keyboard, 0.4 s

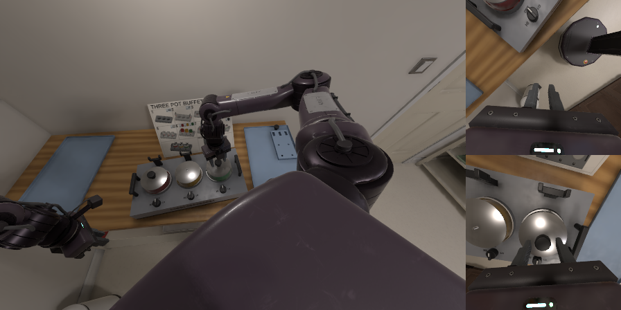R -65 601 381, 0 100 0, 88 0 47, 50. L -407 545 61, 0 100 0, 75 0 -66, 20. Base. Head -45 55. Camera 762, 0 82 57, 100 0 0

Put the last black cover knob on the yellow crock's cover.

R> r51 s1
